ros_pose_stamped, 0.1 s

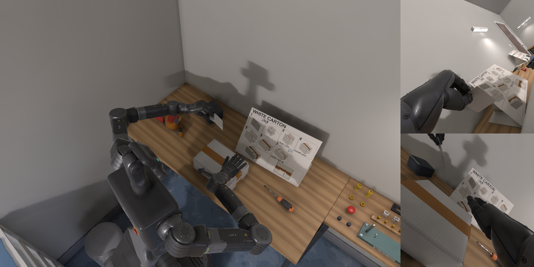R 456 -2 939, 33 11 -94, 89 28 34, 30, tips 55 104 74, 27 143 97, 4 153 102, -18 145 97, -40 123 85. L 567 302 1050, 58 -53 -61, -49 37 -79, 0, tips 15 -42 124, 20 -53 125, 4 -53 125, -12 -52 121, -28 -52 109. Base. Camera -109 -567 2273, 35 51 -78, 80 -60 -3
right_pose: {position: {x: 0.4560, y: -0.0017, z: 0.9392}, orientation: {x: 0.582, y: 0.794, z: 0.142, w: 0.103}}
right_gripper: {position: 0.0296}
right_thumb: {thumb_x: 0.0552, thumb_y: 0.1037, thumb_z: 0.0741}
right_index: {index_x: 0.0269, index_y: 0.1434, index_z: 0.0969}
right_middle: {middle_x: 0.0041, middle_y: 0.1533, middle_z: 0.1021}
right_ring: {ring_x: -0.0177, ring_y: 0.1447, ring_z: 0.0972}
right_little: {little_x: -0.0400, little_y: 0.1231, little_z: 0.0853}
left_pose: {position: {x: 0.5672, y: 0.3016, z: 1.0500}, orientation: {x: -0.384, y: 0.811, z: -0.408, w: 0.167}}
left_gripper: {position: 0.0000}
left_thumb: {thumb_x: 0.0150, thumb_y: -0.0418, thumb_z: 0.1238}
left_index: {index_x: 0.0204, index_y: -0.0535, index_z: 0.1250}
left_middle: {middle_x: 0.0037, middle_y: -0.0531, middle_z: 0.1250}
left_ring: {ring_x: -0.0121, ring_y: -0.0520, ring_z: 0.1208}
left_little: {little_x: -0.0279, little_y: -0.0515, little_z: 0.1091}
base: {forward: 0.0000, left: 0.0000, turn_left: 0.000}

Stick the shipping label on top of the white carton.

right_pose: {position: {x: 0.4576, y: -0.0109, z: 0.9371}, orientation: {x: 0.582, y: 0.794, z: 0.142, w: 0.103}}
right_thumb: {thumb_x: 0.0547, thumb_y: 0.1040, thumb_z: 0.0743}
right_index: {index_x: 0.0269, index_y: 0.1435, index_z: 0.0967}
right_middle: {middle_x: 0.0043, middle_y: 0.1526, middle_z: 0.1026}
right_little: {little_x: -0.0399, little_y: 0.1226, little_z: 0.0854}
left_pose: {position: {x: 0.5540, y: 0.2304, z: 1.0505}, orientation: {x: -0.272, y: 0.844, z: -0.448, w: 0.119}}
left_thumb: {thumb_x: 0.0160, thumb_y: -0.0484, thumb_z: 0.1215}
left_index: {index_x: 0.0201, index_y: -0.0477, index_z: 0.1229}
left_middle: {middle_x: 0.0041, middle_y: -0.0509, middle_z: 0.1236}
left_ring: {ring_x: -0.0121, ring_y: -0.0519, ring_z: 0.1208}
left_little: {little_x: -0.0278, little_y: -0.0515, little_z: 0.1091}
